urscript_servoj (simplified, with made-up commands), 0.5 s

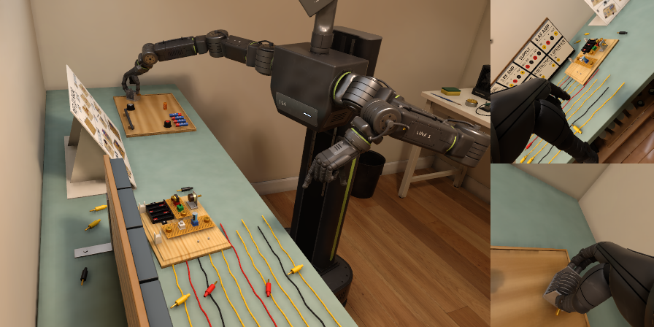R joints 92 94 -107 61 74 -45 40, 355 -779 52, -1 0 -100, 47 -88 -1, 41, tips 13 13 104, 20 67 105, 5 67 105, -8 34 54, -18 33 48. L joints 127 104 -110 130 92 -71 2, 379 360 182, 0 0 -100, -91 42 0, 60, tips 13 11 103, 13 -88 104, 5 -36 62, -9 -33 56, -18 -33 51. Torso joints 645. Base. Camera 1073 869 679, -57 -66 -48, -78 62 8
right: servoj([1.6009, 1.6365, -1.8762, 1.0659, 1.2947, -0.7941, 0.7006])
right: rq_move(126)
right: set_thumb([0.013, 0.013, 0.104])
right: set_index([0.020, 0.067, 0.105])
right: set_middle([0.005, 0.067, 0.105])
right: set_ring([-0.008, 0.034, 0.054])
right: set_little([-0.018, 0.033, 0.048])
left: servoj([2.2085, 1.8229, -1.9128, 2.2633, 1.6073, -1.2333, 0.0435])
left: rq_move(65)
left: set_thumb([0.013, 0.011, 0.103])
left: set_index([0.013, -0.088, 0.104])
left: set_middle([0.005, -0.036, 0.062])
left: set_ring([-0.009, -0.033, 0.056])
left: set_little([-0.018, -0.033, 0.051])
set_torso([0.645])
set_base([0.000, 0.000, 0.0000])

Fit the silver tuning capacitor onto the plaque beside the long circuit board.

right: servoj([1.6539, 1.6644, -1.7705, 1.0954, 1.2418, -0.9233, 0.6522])
right: rq_move(176)
right: set_thumb([0.016, 0.043, 0.095])
right: set_index([0.019, 0.051, 0.102])
right: set_middle([0.005, 0.051, 0.101])
right: set_ring([-0.008, 0.034, 0.051])
right: set_little([-0.018, 0.033, 0.046])
left: rq_move(64)
left: set_thumb([0.013, 0.010, 0.103])
left: set_index([0.013, -0.089, 0.104])
left: set_middle([0.005, -0.036, 0.063])
left: set_ring([-0.008, -0.033, 0.056])
left: set_little([-0.018, -0.033, 0.050])
set_base([0.000, 0.000, -0.0001])
